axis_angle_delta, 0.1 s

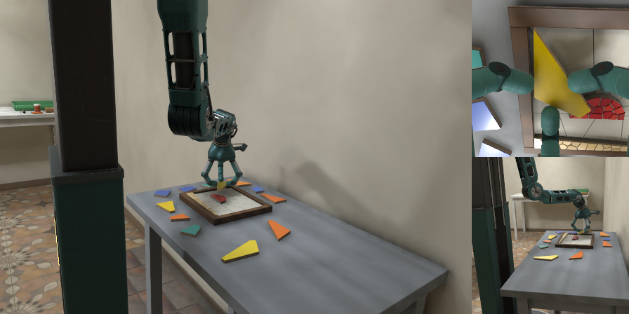R 332 298 843, 4 2 -100, -40 -91 -4, 35, tips 0 -25 136, 23 13 137, -22 13 137. Base. Camera -176 -701 1230, 47 84 -25, 88 -48 4

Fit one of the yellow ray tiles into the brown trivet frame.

position: -0.6 0.5 -0.6; rotation: -0.59 0.78 0.20 2.1; gripper: 2.0; thumb: 0.0 0.1 0.0; index: -0.6 -0.3 -0.3; middle: 0.5 -0.2 -0.2
